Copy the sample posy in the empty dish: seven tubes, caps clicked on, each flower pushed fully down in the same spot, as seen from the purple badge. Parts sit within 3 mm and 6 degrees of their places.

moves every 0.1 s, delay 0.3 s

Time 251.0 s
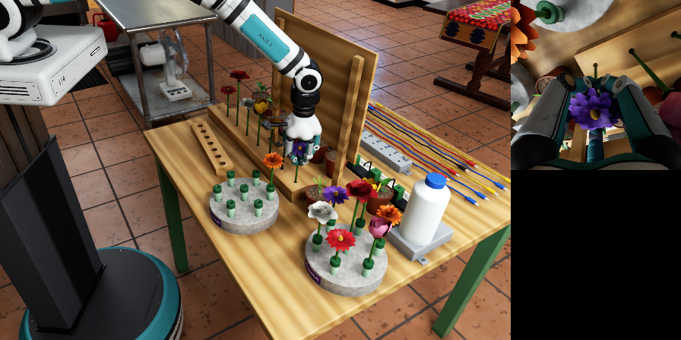C538 R535658472500600500573500568010t500486647i511496647m507510648r493510648l489496647e453533471

Rt500509494i485505490m490486489r509487490l515505490
Ri485505490r508490492l515505490
Rt500508495i484505489m491488490r509489491l516505489
Ri483505489l517505489
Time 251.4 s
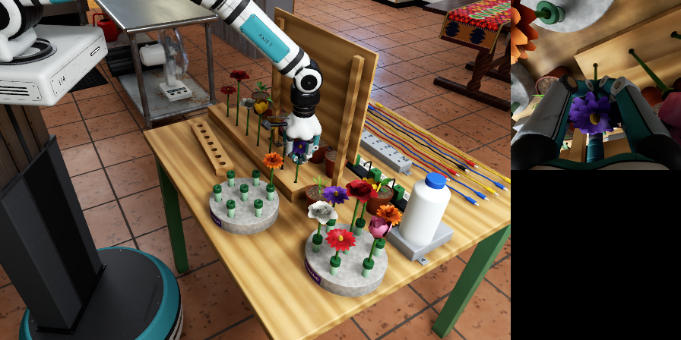C538 R535658472500600500573500568000t500491644i508497645m505506645r495506644l492497645e453533471

Rt500509494i482506487m491487489r509488490l517505488
Rm490487489l518505488
R498494499i481506487m490486489r510488490l518505487
R497485498t500510494i481506486m490486488r510487489l519506486
R497475498i480506486
R497468498m489485488l520506486
R491464498
R479462498
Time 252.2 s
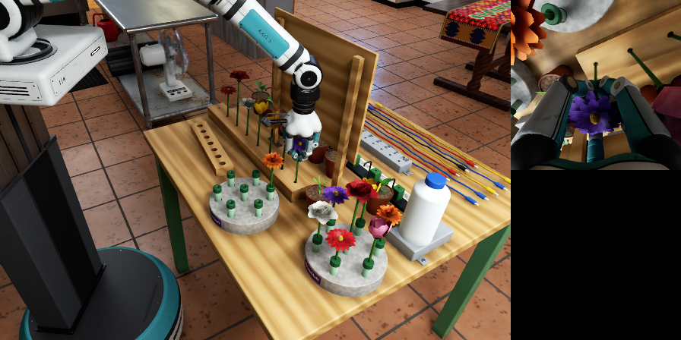C538 R534654472500600500573500568000t500491644i508497645m504506645r495506644l492497645e453531471

R468463497500501500500
R461467497t500509494m490486488r509488490l519505486
R457471496501501501500
R455473496i481505486r509489491
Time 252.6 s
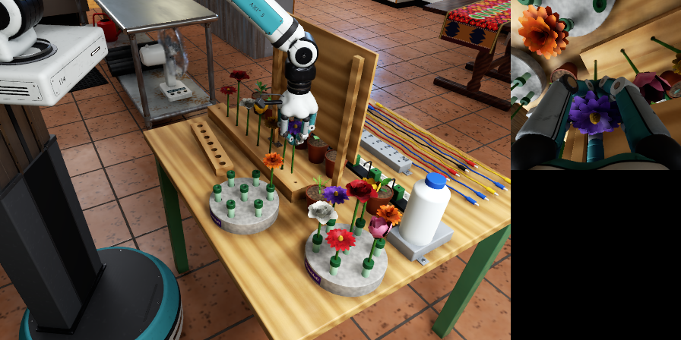C538 R527637471501600500574499568000t500491644i508497645m504506645r495506644l492497645e445512470

R454475496500501501500
R453477497
R453480497
R454483496i480505485l520505485
